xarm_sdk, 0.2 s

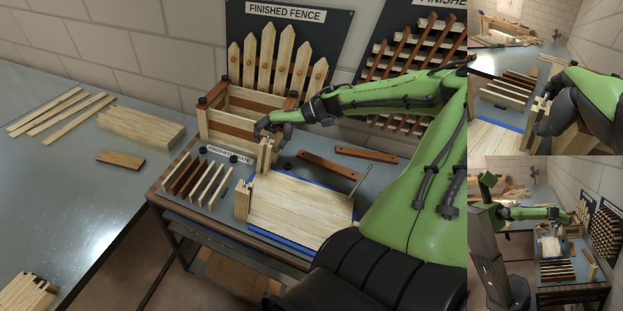R 461 -415 1002, 6 42 -91, 86 44 26, 51, tips 15 14 124, 23 79 125, 7 80 125, -10 40 66. Base. Head -35 47. Camera 115 -46 1476, 56 -39 -73, -58 -82 0
arm.set_servo_cartesian([461.2, -415.5, 1001.9, 164.1, -19.6, 122.5])
arm.set_gripper_position(449)
arm.move_thumb(14.8, 13.8, 124.0)
arm.move_index(23.5, 79.2, 125.3)
arm.move_middle(6.7, 79.7, 125.1)
arm.move_ring(-9.9, 40.0, 65.8)
base.move(0.0, 0.0, 0.0)
head.move(-35.2, 46.9)

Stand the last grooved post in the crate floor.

arm.set_servo_cartesian([461.8, -416.0, 1015.9, 163.5, -20.9, 124.2])
arm.set_gripper_position(472)
arm.move_thumb(14.8, 11.8, 124.0)
arm.move_index(23.5, 81.2, 125.3)
arm.move_middle(6.7, 81.7, 125.1)
arm.move_ring(-9.9, 40.0, 65.9)
base.move(-0.1, 0.0, 0.0)
